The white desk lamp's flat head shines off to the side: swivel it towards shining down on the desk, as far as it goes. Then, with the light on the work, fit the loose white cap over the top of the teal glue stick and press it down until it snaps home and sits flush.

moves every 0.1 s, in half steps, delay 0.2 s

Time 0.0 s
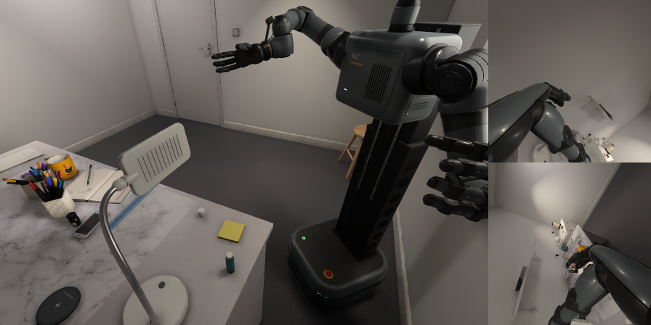C534 R484532462434490425429543557096t517487622i529606624m506607625r482607621e569511559 L564544312414497552551508586096t517513622i529394624m506393625r482393621e653602368

hold
R500504500 L500504500
R500514500e500514500 L500514500e500514500
R500528500e500532500 L500528500e500530498
R500542500e500542500 L500542500e500542500
R500550500e498542498 L500550500e499546506
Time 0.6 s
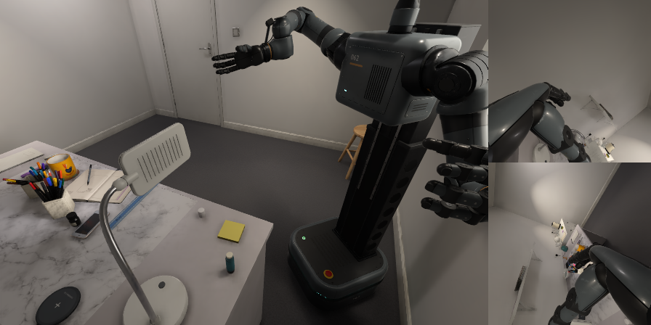C534 R484536462434490425429543557096t517487622i529606624m506607625r482607621e569514559 L564548312414497552551508586096t517513622i529394624m506393625r482393621e653605369

R500554500e498540498 L500554500e499546508
R500546500e498542500 L500546500e500542502
R500540500e500542500 L500540500e500540498
R500538500e500542500 L500538500e500540498
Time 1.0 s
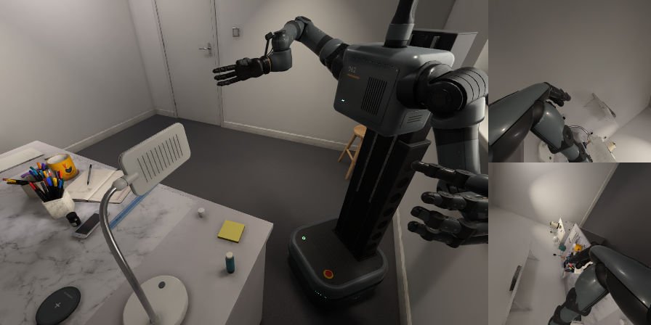C534 R484546462434490425429543557096t517487622i529606624m506607625r482607621e568523558 L564558312414497551551508586096t517513622i529394624m506393625r482393621e653615370

R500540500e500540500 L500538500e500540498
R500538500e500540500 L500540500e500540500
R500542500e500540500 L500540500e500540500
R500540500e500540500 L500540500e500540500
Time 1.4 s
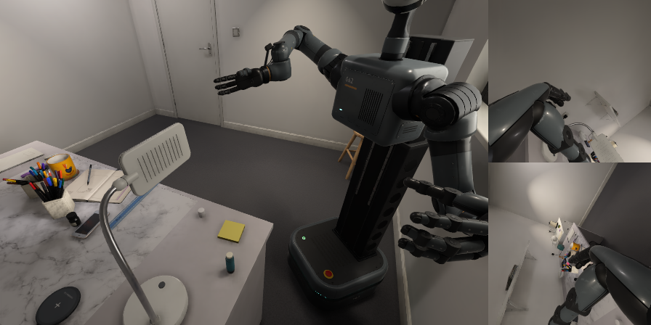C534 R484555462434490425429543557096t517487622i529606623m506607625r482607621e568532558 L564567312414497551551509586096t517513622i529394624m506393625r482393621e653624370

R500538500e500540500 L500538500e500540498
R500532500e502542502 L500532500e501540494
R500522500e504538503 L500522500e501532490
R500508500
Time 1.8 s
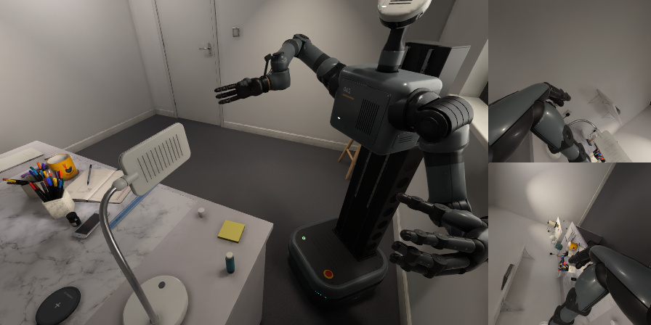C534 R484563462434490425429543557096t517487622i529606623m506607625r482607621e568541558 L564575312414497552551508586096t517513622i529394624m506393625r482393621e653632369

hold
hold
hold
hold
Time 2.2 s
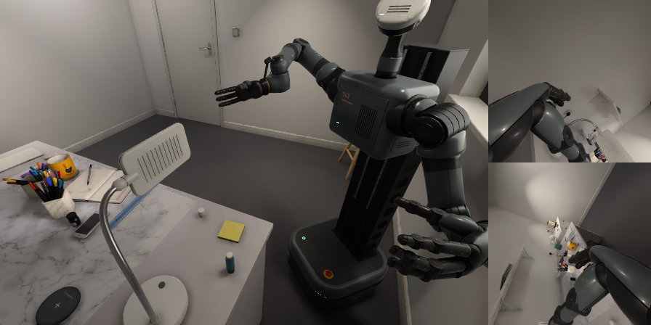C534 R484564462434490425429543557096t517487622i529606623m506607625r482607621e569543559 L564576312414497552551509586096t517513622i529394624m506393625r482393621e653634368

hold
Lr500502501
Lr502525501
Lr505554485
Lr505559459
Lr502539447
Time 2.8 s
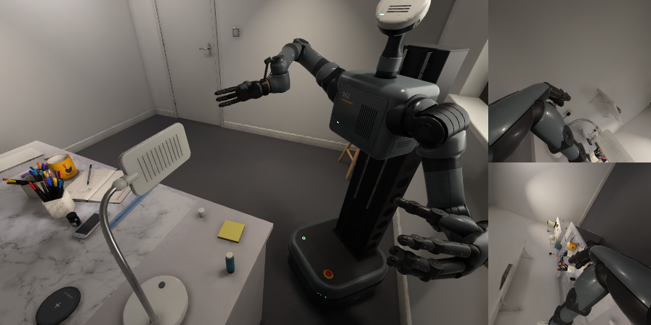C534 R484564462434490425429543557096t517487622i529606623m506607625r482607621e569543559 L564576312414497552551508586096t517513622i529394624m506393625r485421621e653634368

hold
hold
Lr500500495
hold
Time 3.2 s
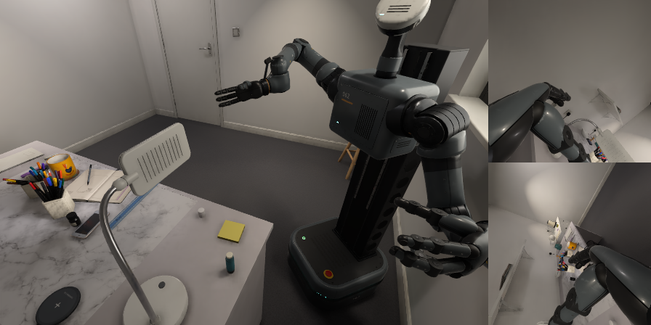C534 R484564462434490425429543557096t517487622i529606623m506607625r482607621e569543559 L564576312414497552551508586096t517513622i529394624m506393625r487460570e653634368

hold
hold
R500500502e499510504
Re499514506
L500500502
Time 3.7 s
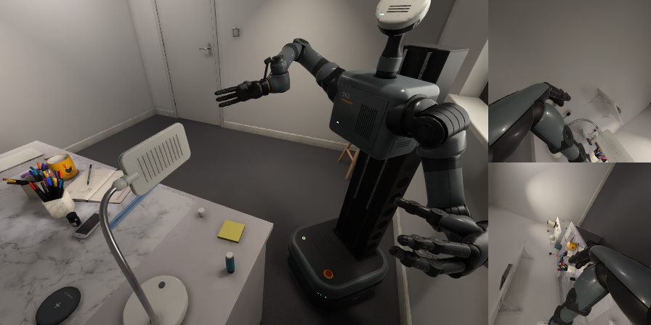C534 R484564462434491425429543557096t517487622i529606623m506607625r482607621e569544559 L564576312414497552551508586096t517513622i529394624m506393625r487460567e653634368

Re496512501
Re495520505
R500498500e495524507
R500500502e495528507
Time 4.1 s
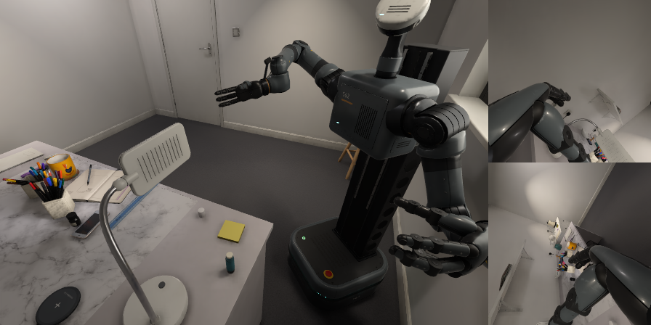C534 R484564462434490425429543556096t517487622i529606623m506607625r482607621e568547560 L564576312414497552551508586096t517513622i529394624m506393625r487460567e653634368

Re493538507
Re491550507 Lt500499500
R500500498t500506502i499494501m500494500r501494500e491542505 L491506507498500498500t500494502i499506501m500506500
R497502496502500500500t500511502i499489501m500488500r501488500e492508499 L477516519497500494500t500489502i499511501m500512500
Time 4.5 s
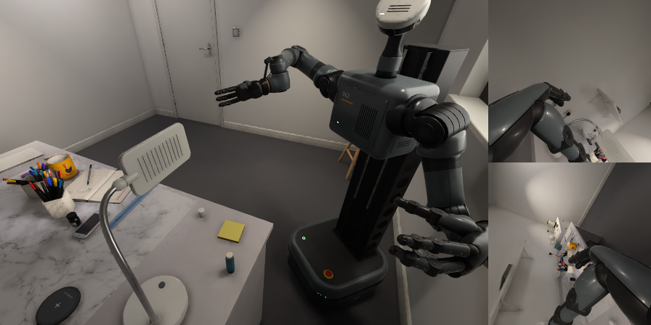C534 R484564462434490425429543556096t517487622i529606623m506607625r482607621e567555561 L564576312414497552551508586096t517513622i529394624m506393625r487460567e653634368

R494502487504498501500t500512501i499489501m500488500r501488500e487478490 L461528535495500489500t500486502i499511501m500512500
R488500482506496501500t500511500i499488500m500488500r501489500e488456486 L446538545492500485500t500489500i499512500m500512500
R482500481508496499500t500510500i499488500m500488500r501488500e483466488 L437542552490500483500t500491499i499512500m500512500
R479500477510494499500t500511500i499489500m500488500r501488500e471510490 L434544554490498483500t500491499i499511500m500512500
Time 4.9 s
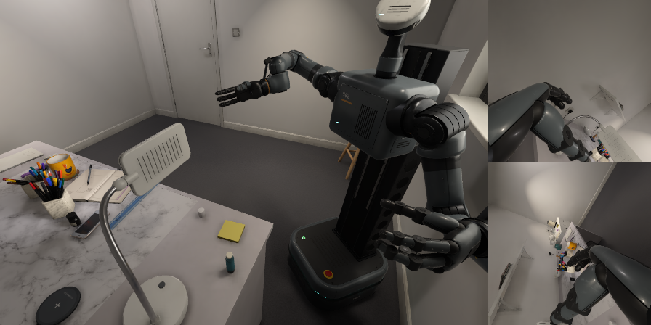C534 R483565459435492424429542556079t517499624i528594625m506595625r483595621e564552560 L557581317414503552552508585078t517500624i528406625m506405625r487460567e653635370

R478500469512492500500t500504500i500501500m500497500r501494500 L432544557490500483500t500496500i500501500m500502500
R475502462514490500500t500511500i500496500m500498500r500496500 L430544559490500483500t501483499i499507500m500508499r500500498
R470502456516490500500t500501500i500498500m500498500 L430546559490500481500t500496500i500503500m500503500r500501500e485502494
R468500451518488500500t500503500i500496500m500495500r500496500e446536469 L430546557490500481500t500488499i499507499m500507499r500500499e477504493
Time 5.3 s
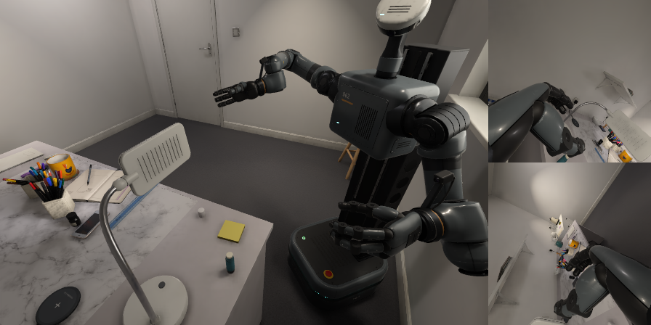C534 R478565452440500420425536556059t517510624i527585625m506585625r484583621e555560557 L541592331416520550553507585056t517489624i527416625m506416624r487460566e653635370

R466500449520488499500t500501500m500499500e448524465 L430546557490500481500t499504500i500499499m500499500r500500501e469506492
R466500449520488499500t501518498i499491499m500496499 L430546559489500480500i500499500m500499500e461508493
R465502447520488499500t500501500i500498500m500498500 L430546559489498480500e452510496
R465502447520486501500t500507499i500495500m500495500 L430546559490498481500e446510499
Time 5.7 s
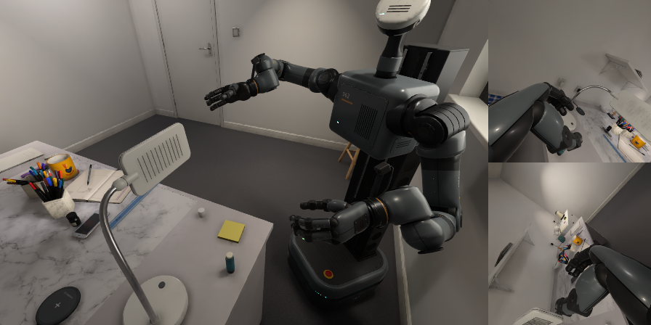C534 R472566442446511416421530554052t517513624i527581625m506582625r485579621e543568549 L527602342420534549554506584046t517483623i527421624m506420624r487460566e646636369

R465502447518486500500t499493500i500502500m500499500 L428546557490500481500e441510502
R466500449518488498500 L428546557490500481500e437508506
R468500451518490498500 L430546559490500481500e434506509
R470500454516490500500m500501500 L430546559490500481500e434502507
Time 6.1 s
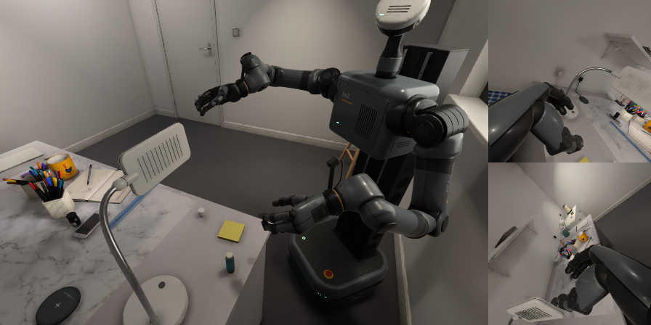C534 R464567430455524414416522550043t517518623i526577625m506578624r485579621e533571538 L511613355426549546554504584051t517487623i527419625m506419624r487460567e633638370

R475500462514490500500 L434540554490500483500e442492478
R483500474510494501500 L448530545492500487500e459464412
R489500480506496501500 L458526539493500489500e464432360
R490498481506496501500 L461528533495500489500e452410360
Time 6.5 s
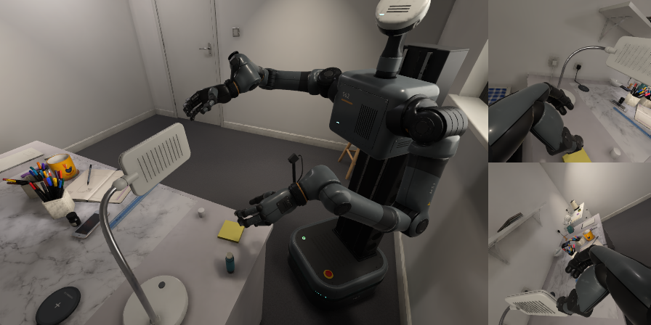C534 R459568421462534414413517546047t516515623i526579625m506579624r485579621e528571530 L497623368433561542555503584051t517487623i527419625m506419624r487460567e621636363

R489500480506496499500 L450536540494500487500e422398389
R486500482508496499500 L435544552492500483500e394402431
R488500486506496501500 L428546555490500481500e384422478
R491500493 L428546557491500479500e387444515
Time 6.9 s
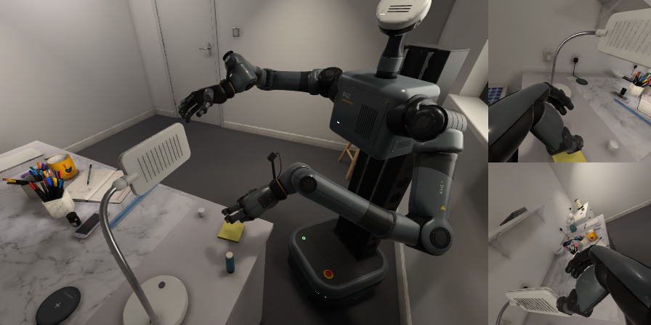C534 R456568416464539415411515544047t516515623i526579625m506579624r485579621e525570526 L487631376439569538555503584051t517487623i527419625m506419624r487460567e605616339

L432544559490502481500e393448532
R502498498500500500500 L436540558492502483500e400444539
R502500500 L450532546494500485500e420452538
L465524534495500489500e445466533
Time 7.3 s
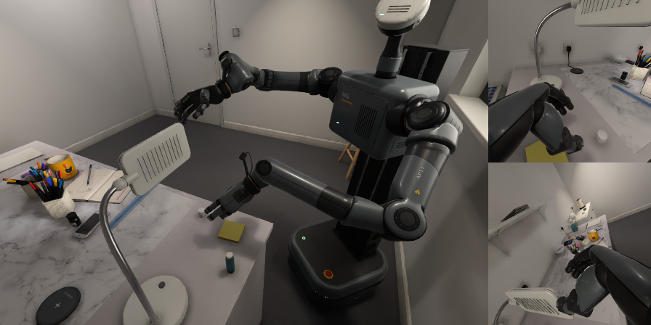C534 R455568415465540415411513543047t516515623i526579625m506579624r485579621e525570524 L470642390450581532555501584051t517487623i527419625m506419624r487460567e582603345

L481512520e471480520
hold
hold
hold
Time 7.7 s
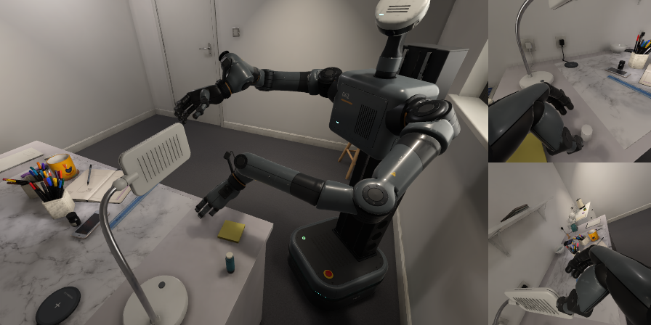C534 R455568415465540415411514543047t516515623i526579625m506579624r485579621e525570524 L465646394454584530555500584051t517487623i527419625m506419624r487460567e574598349

R498506484t500502500i500498500m500498500r500498500 L493512507t500497500i500502500m500502500e491492505
R496514469502500500500t500505500i500495500m500495500r500495500 L488526513t500494500i500505500m500505500e480486511
R492520457 L484532514e478484517
R489522450t500504500i500495500m500496500r500495500 L484534512t500499500i500501500m500500501e477484521
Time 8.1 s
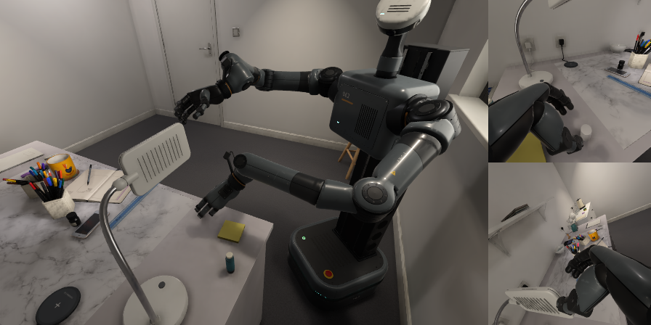C534 R455569413466541415411513543046t516516623i526578625m506578624r485578621e523571521 L464647395454584530555500583049t517486623i527420625m506420624r487460567e572597351

R485522448500502502500t500504500i500495500m500496500r500495500 L486530512t501492499i500504499m500503499r500500499e479484521
R482522451i500496500m500496500r500495500 L487528510t500499500i500502500m500502500r500500501e479486521
R485520460t500503500i500496500m500496500r500495500 L487524510t500497500i500505500m500505500r500500501e481490522
R488514470t500504500i500496500m500496500r500494500 L489522509t500498501m500504501r500500501e485496520
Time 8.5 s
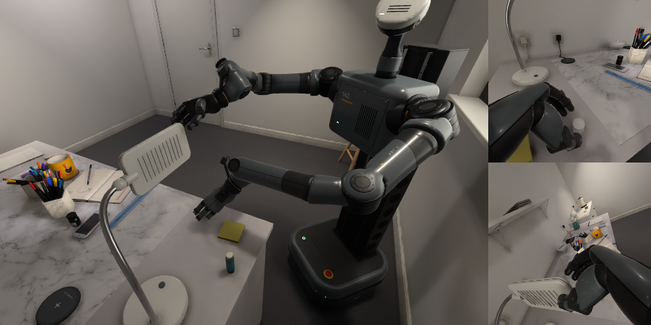C534 R452574402465541416411513543034t517521623i526571625m506572624r485572621e520573511 L461654398454584530555500584038t517480623i526425624m506424624r487460566e567594355

R494508483i500496500m500496500r500494500 L495512505i500504500m500504500
Rt500504500i500496500m500496500r501494500 Lt500497500i500504500m500505500r500500499
Rt500504500i500495500m500496500r501494500 Lt500495500i500504500m500505500
Rt500504500i500495500m500496500r501494500 Li500504500m500505500
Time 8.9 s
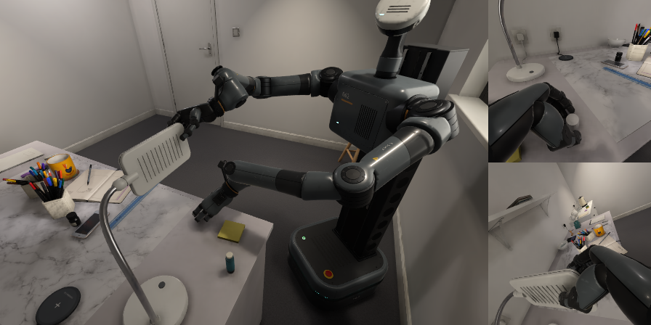C534 R449577396465541416411513544026t517525623i525566625m506567624r486565621e519574507 L459658399454584530555500584031t517477624i526429624m506429625r487460567e566593358

Rt500504500i500495500m500496500r500499499 Lt500496500i500504500m500505500
Rt500504500i500495500m500496500r500500499 Lt500496500i500504500m500505500
Rt500504500i500497500m500496500 Lt500496500i500505500m500505500
Rt500504500i500500499m500496500 Lt500501500i500499500m500505500
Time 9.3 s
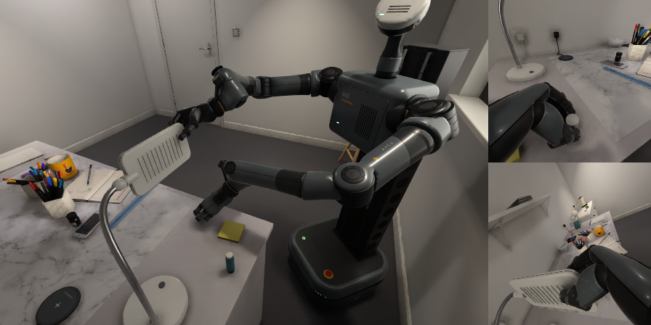C534 R449577397464541416411512544016t517529623i525561625m506562624r486561621e519574507 L459658399454584530555500584022t517473624i525434625m506435625r487460566e566593358

Rt500504500i500501499m500501500 L500500500t501489497i500505499m500505498r500500499
Rt501505499i500495499m500498499 Lt502477492i499510496m500509495r500500497
R500500500500500498500t502516495i499487497m500494498r500498499 Lt502475491i499511496m500509495
R498500502497500492500t503525489i498481494m500490496r500496499 L500498500t502479493i499510497r500500497
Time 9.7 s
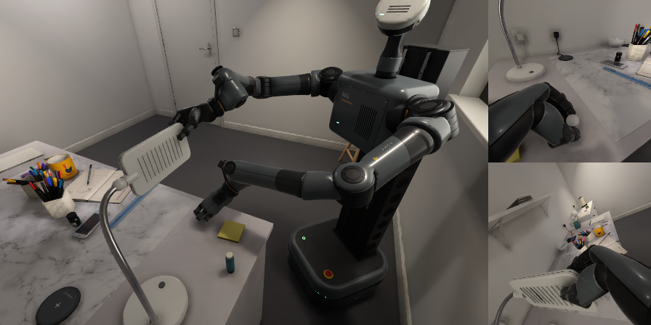C534 R450577397465541416411512544013t517533624i525562624m506562625r486562621e519574507 L459658399454584530555500584018t517472624i525436625m506438625r487460566e566593358

R496500501492500485500t504528487i498481492m500490495r500496499 Lt502479493i499512497m500511495r500500497e496490499
R494502501489500478500t504529487i498481492m500490495 Lt503479493r500500497
R494502503486498472500t505530487i499483493m500490496r500496499 L500496498t503478493r500500497e492482499
R493504505484498468500 L500496498500500498500t503477492i499513496m500512495r500500497e492480499
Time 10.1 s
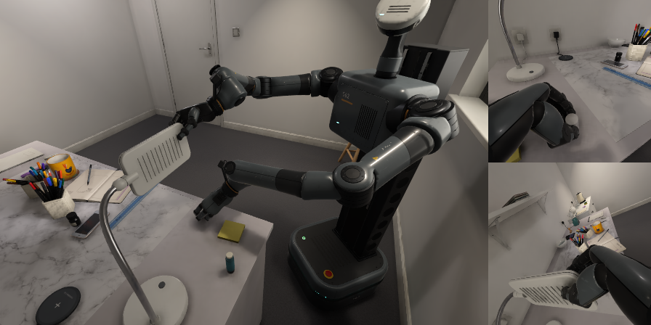C534 R449577397468540414412521543009t516533623i524558624m506560624r486561621e519574506 L459658399454584530555500584017t516470623i525435625m506438625r487460562e565592358

R491506505484500468500 L500494500e494482499
R494506503486500468500 L502494500t503476492r500499498e494486499
R494506503484500468500 L500492500i499514495m500513494e496486499
R494508503484500468500 L500492500t504475491r500499499
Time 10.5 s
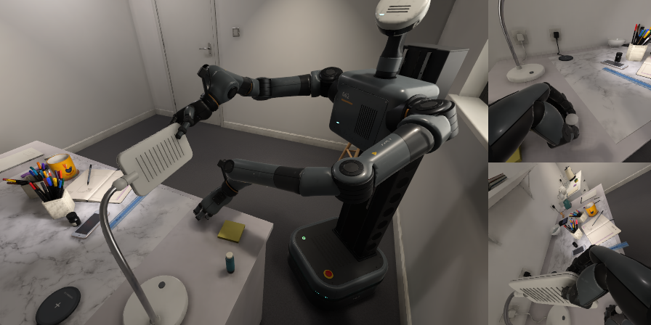C534 R448577397477537410420545539009t515533623i524557624m506560624r486561621e519575505 L459657399455584530555500584017t516470623i525436625m506438625r487460559e564588358

R494508503484500470500 L500494500r500499499
R494508501484500470500 L500492500t504474490i499514495r500499499
R496508501484498468500 L500490500t504473490m500514494r500499499
R496508501486498468500 L500492500
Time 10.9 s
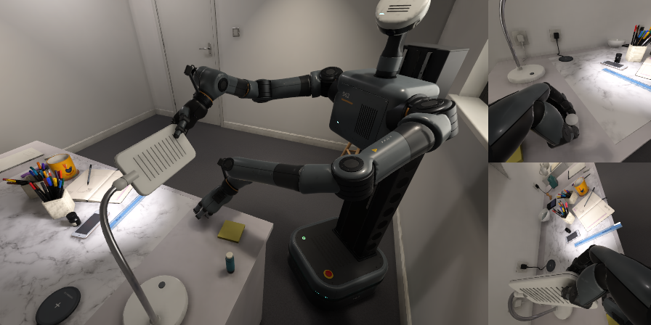C534 R446579398486529405435570531009t515533623i524557624m506559624r486561621e519577502 L459655399455584530555500584017t516470623i525436625m506438625r487458557e563587357

R496508501486500470500t507531486m500491496r500495498 L500492498t504472489i499515495m500514493
R496510501484500470500 L500492498
R498510502484500468500 L500492500t505471489i499516495m500515493
R498510500484500468500 L500494502
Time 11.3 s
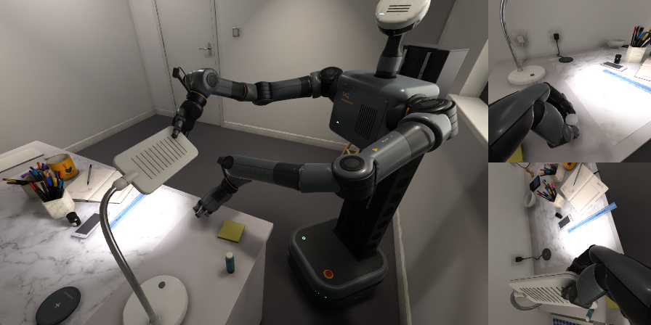C534 R445580399492522403451584523009t516533623i524557624m506560624r486561621e519579499 L459654399455584530555500584016t516470623i525436625m506438625r486457556e563586357

R498508500484500470500 L500494500
R498508500486500470500 L502494500
R498508500486500470500
R500508498487500474500 L500498500
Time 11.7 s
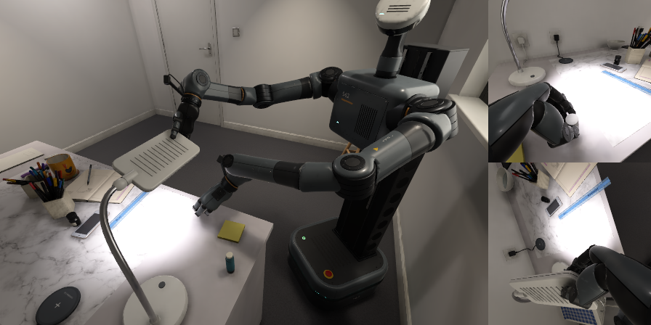C534 R445582399496512401473595512009t516533623i524558624m506559624r486561621e519581495 L458652399455584530555500584016t517470623i525436625m506438625r486457556e563585356

R500506498490500481500 L500498500
R500502498495500489500
hold
Ri499486494r500496499
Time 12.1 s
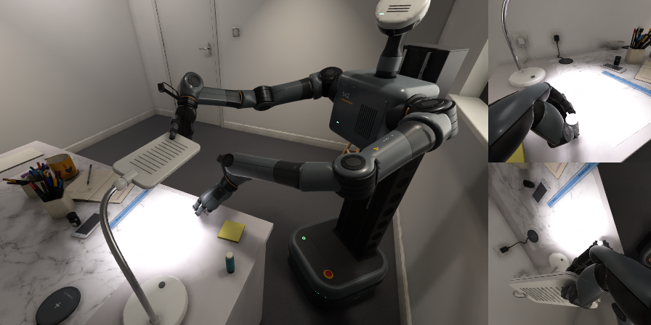C534 R445583399498504400489599504009t515532623i524557624m506559624r486562621e519581493 L459652400455584530555500584016t517470623i525436625m506438625r486457556e563585356

hold
Rt506524491i499489496m500493497r500497499 L503498496
R502500498502500502500t502508498i500496499m500498499r500499500 L511486489499494504500
R502500498503500504500t500499500i500501500m500501500r500501500 L523470479501488506500
R502498498503500506500t500499500i500501500 L537456465501480510500
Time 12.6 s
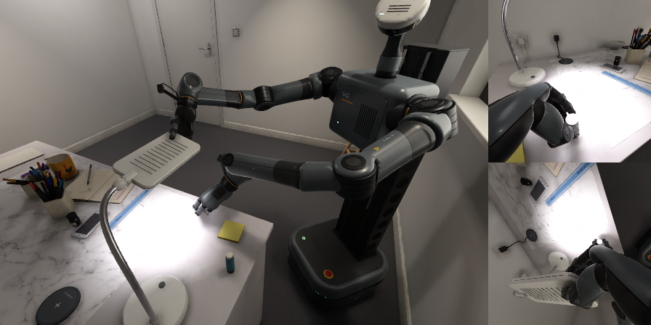C534 R445583399498504400489599504010t515532623i524557624m506560624r486562621e519581493 L459651399454584530554500584016t517470623i525436625m506438625r486457556e564584355

R502496500503500506500t500499500i500502500m500502500r500502500 L547448454500472512500
R502496512501500504500t500498500i500502500m500503500r500503500 L554450447502468514500
R500496528t500495500i501507500m500506500r499506500 L556456445502466514500e524464459
R500496546t501491500i501513500m500511500r499511500 L558468445502466514500e519458466
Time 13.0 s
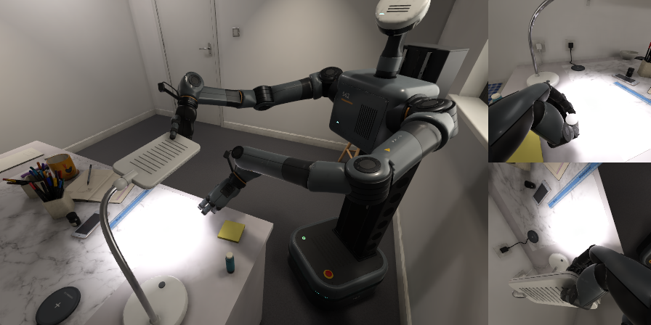C534 R445583399498507400485599507014t515530624i525560625m506562624r486563621e519581495 L467642390443579521539503592016t517470623i525436625m506438625r486457556e570580345

R502496559t501487500i502516500m500515500r499512500 L557478447502466514500e516462474
R508496564502500502500t501488500i501514500m500513500r499513500 L557490447502466514500e513470481
R514494564503500506500r499507500 L556496445500464514500e508474489
R530494564506500513500 L556502443500464514500e505470491
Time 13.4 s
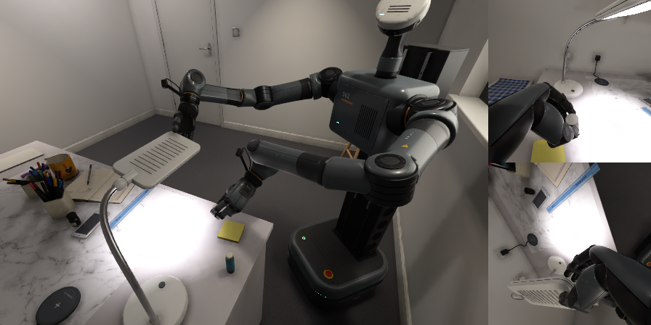C534 R445582409497507400484598507039t516519624i526574625m506575624r485575621e521584504 L479635378431572507515505599016t517470623i525436625m506438625r486457556e573572339

R546492563510500519500 L554502445502466514500e503464494
R561492559513498526500 L556502445502466514500e501466496
R566492553514498528500 L556502445502464514500e498470500
R559494544513500524500 L554504447502466514500e496474503
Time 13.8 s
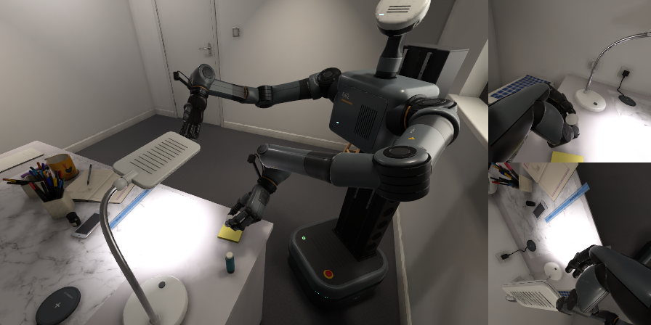C534 R453581424495512401473595513050t516514624i527579625m506580624r484580621e526587520 L491635365424564489489504599016t517470623i525436625m506438625r486457556e575565337

R548492535510500519500 L547502450500468512500e497472504
R537498525508498515500 L538504461501474508500e497478504
R524496517507498511500e517502522 L524500473501482506500e497480510
R513498510 L512500485499490504500e497488504
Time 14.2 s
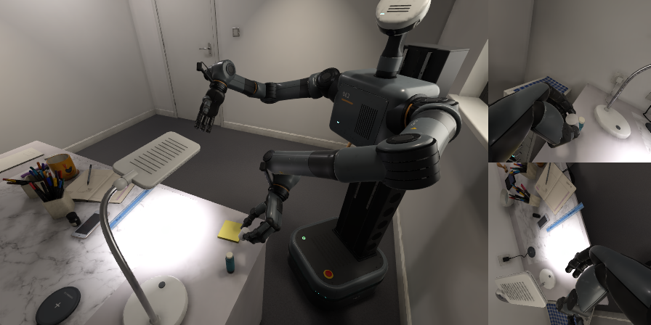C534 R465579433492519402457588521050t516513624i527579625m506580624r484580621e533587534 L502635354422556471466501594016t517470623i525436625m506438625r486457556e575560337

Le495498505
hold
hold
L486506496498500500500e486498514
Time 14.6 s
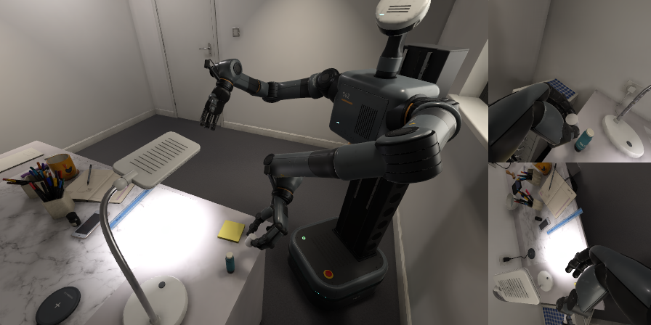C534 R467579435492521403454586522050t516513624i527579625m506580624r484580621e534588535 L504635351423554466460500592016t517470623i525436625m506438625r486457556e574558338

R500500500 L473512490494498501500e476496525
L467514488494498501500e476504525
L469514490494498501500
L469512490494498501500
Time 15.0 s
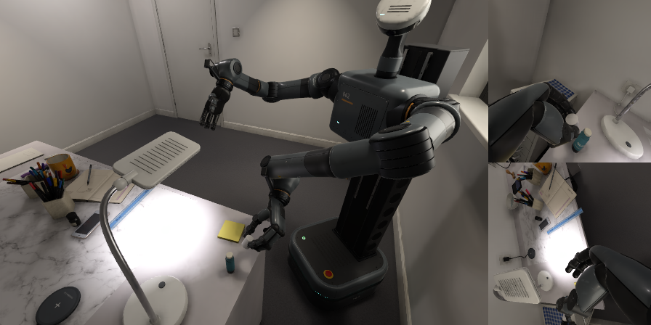C534 R467579435492521403454586522050t516513624i527579625m506580624r484580621e534588535 L501636350423552464459502591016t517470623i525436625m506438625r486457556e570558342

L471512490494498501500
L477508491
L483502494
L486500496
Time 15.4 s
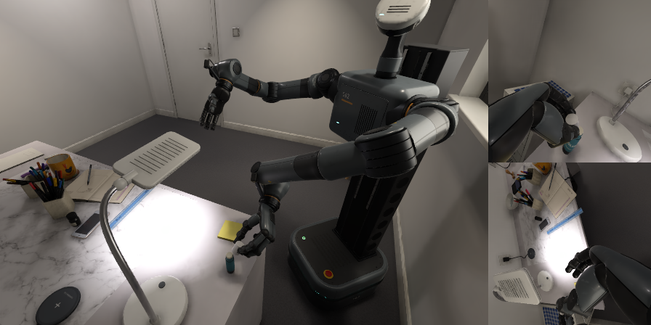C534 R467579435492521403454586522050t516513624i527579625m506580624r484580621e534587535 L494639347423550461458506590016t517470623i525436625m506438625r486457556e567562346

L491500495
L493498495501502496500
L490494497503502490500
L491492495509500481500
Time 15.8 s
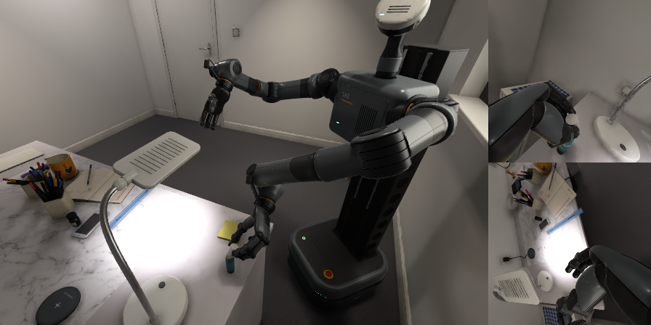C534 R467579435493521403454586522050t516513624i527579625m506580624r484580621e534588535 L491640346423550461458506591016t517470623i525436625m506438625r486457556e567562346

L491494495512500471500
L491496495514500470500
L490496497514500472500
L490496497512500469500
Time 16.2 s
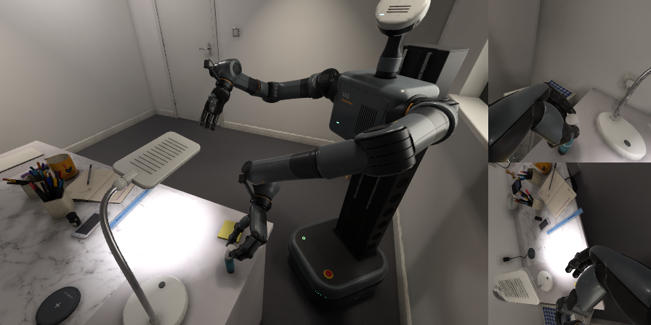C534 R467579435493521403454586522050t516513624i527579625m506580624r484580621e534588535 L489639345434567466459506591016t517470623i525436625m506438625r486457556e568559345

L490496497512500469500
L492498497512500473500
L494500497511500475500
L496504497508502483500
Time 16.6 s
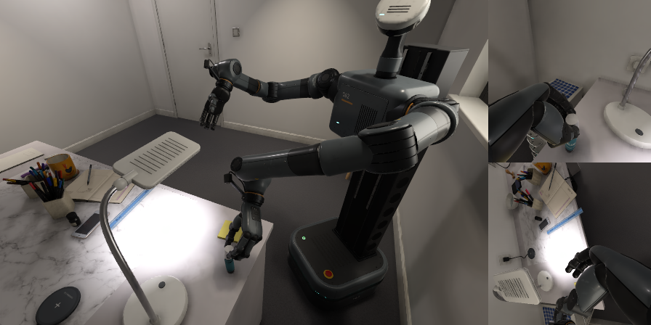C534 R467579435493521403454586522050t516513624i527579625m506580624r484580621e534588535 L488639345451583473460506592016t517470623i525436625m506438625r486457556e568558345

L500506498503502492500
L504510501500500500500
L506512503t504472489i499517493m500515492
L506508503500500502500
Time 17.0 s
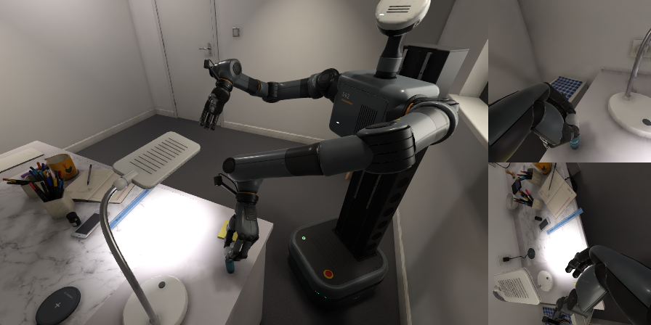C534 R467579435493521403454586522050t516513624i527579625m506580624r484580621e534588535 L488640345457587476462506592016t517470623i525436625m506438625r486457556e567559345

hold
hold
L500500498
hold
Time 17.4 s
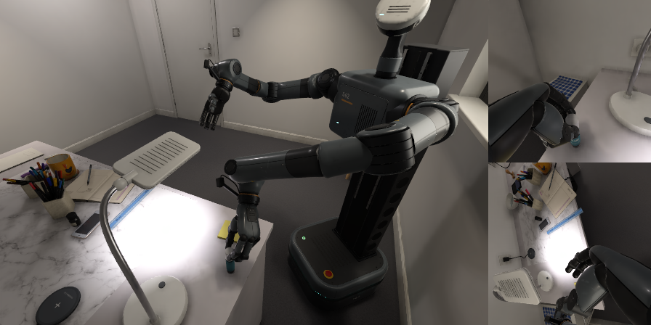C534 R467579435493521403454586522050t516513624i527579625m506580624r484580621e534588535 L488641345456587476462506592016t517470623i525436624m506438624r486457556e567559345

hold
L500506500
L500510500
L500512500
